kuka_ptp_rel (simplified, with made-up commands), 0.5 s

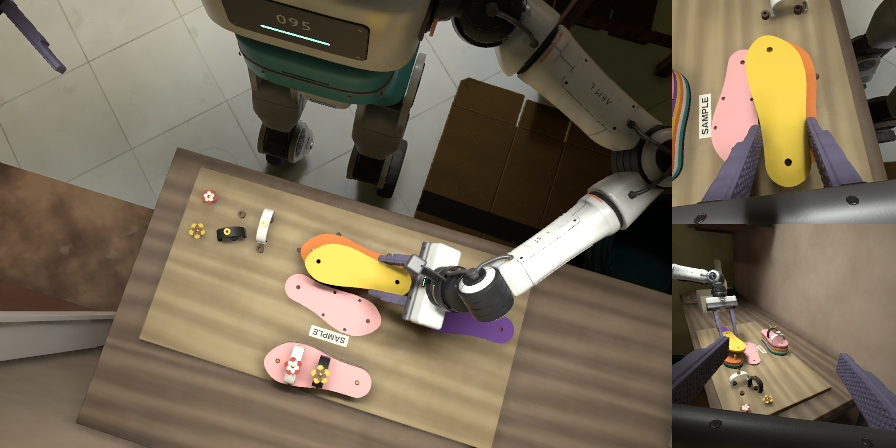R joints -25 45 63 111 -47 89 -48, 327 -372 338, 52 84 -17, 84 -54 -10, 128. L joints 60 69 -70 109 -77 67 -58, 408 222 99, 0 -51 -86, -100 0 0, 52. Torso joints 385. Base. Camera 491 167 1072, -15 -5 -99, -29 96 -1

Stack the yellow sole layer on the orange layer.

L: PTP_REL {A1 -3.58, A2 -0.17, A3 -1.76, A4 2.95, A5 -3.91, A6 -5.15, A7 1.86}
L: GRIP(42.4)
